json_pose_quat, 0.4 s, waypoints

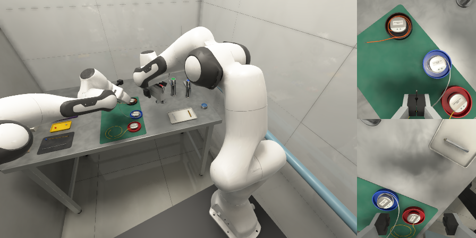R 708 -265 148, 0 0 -100, -95 -31 0, 69. L 789 -74 141, 33 -36 -87, -74 -67 -1, 1. Camera -90 -38 719, 66 -33 -67, -45 -89 0
{"right": {"position": [0.708, -0.265, 0.148], "rotation": [0.000, 0.808, -0.589, -0.002], "gripper": 0.069}, "left": {"position": [0.789, -0.074, 0.141], "rotation": [0.101, 0.883, -0.395, 0.232], "gripper": 0.001}}

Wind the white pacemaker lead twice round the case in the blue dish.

{"right": {"position": [0.708, -0.266, 0.148]}, "left": {"position": [0.779, -0.096, 0.187], "rotation": [0.152, 0.840, -0.422, 0.304], "gripper": 0.000}}
